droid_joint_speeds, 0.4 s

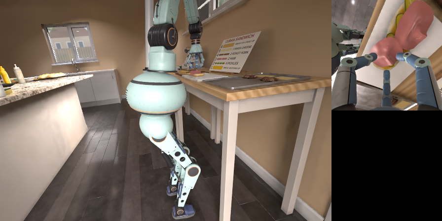R joints -42 11 131 -8 32 48, 252 235 961, 0 1 -100, 100 0 0, 50, tips 0 -33 146, 29 17 146, -29 16 147. Torso joints 289. Base. Camera -184 -825 1028, 16 93 -32, 98 -20 -9

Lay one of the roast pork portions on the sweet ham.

[-0.02, -0.18, -0.08, 0.05, 0.26, -0.04, 0.65, 0.000, 0.000, 0.000, 0.000, 0.000, 0.000, 0.000, 0.000, 0.000, 0.000, 0.000, 0.000, 0.000]
